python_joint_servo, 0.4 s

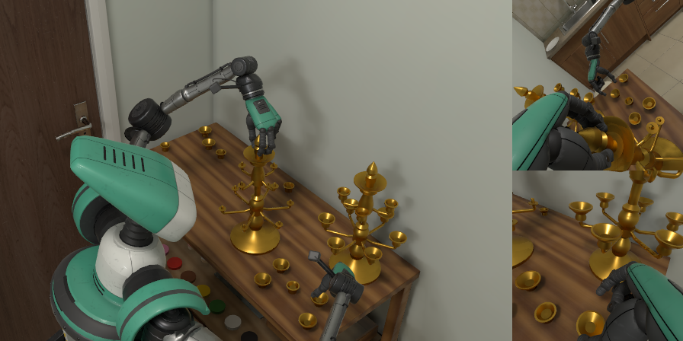R joints 90 64 -75 107 104 -50 17, 534 -121 79, -22 45 -86, 88 48 3, 38, tips 15 11 125, 15 83 125, 6 44 74, -10 40 66, -21 39 60. L joints 128 51 -74 83 128 -96 -35, 488 186 334, 1 0 -100, -13 99 0, 21, tips 17 -28 124, 24 -64 125, 6 -65 125, -10 -41 58, -22 -40 52. Torso joints 156. Base. Camera -166 -1066 1336, 36 71 -61, 90 -44 4
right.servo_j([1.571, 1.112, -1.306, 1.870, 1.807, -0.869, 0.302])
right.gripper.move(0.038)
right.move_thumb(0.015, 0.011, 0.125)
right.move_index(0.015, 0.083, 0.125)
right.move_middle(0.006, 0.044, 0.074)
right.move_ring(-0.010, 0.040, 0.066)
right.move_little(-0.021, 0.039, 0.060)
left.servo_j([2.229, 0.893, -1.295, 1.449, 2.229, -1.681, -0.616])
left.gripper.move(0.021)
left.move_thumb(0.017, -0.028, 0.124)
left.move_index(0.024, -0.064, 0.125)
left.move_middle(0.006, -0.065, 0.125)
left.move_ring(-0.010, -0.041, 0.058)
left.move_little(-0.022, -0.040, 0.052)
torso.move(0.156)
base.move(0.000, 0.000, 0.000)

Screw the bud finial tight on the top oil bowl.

right.servo_j([1.574, 1.114, -1.305, 1.874, 1.806, -0.871, 0.305])
right.gripper.move(0.037)
right.move_ring(-0.010, 0.041, 0.066)
right.move_little(-0.021, 0.038, 0.060)
left.servo_j([2.212, 0.861, -1.278, 1.397, 2.262, -1.729, -0.716])
left.gripper.move(0.026)
left.move_thumb(0.017, -0.026, 0.123)
left.move_index(0.025, -0.067, 0.124)
left.move_middle(0.006, -0.068, 0.125)
left.move_ring(-0.010, -0.041, 0.059)
left.move_little(-0.021, -0.039, 0.053)
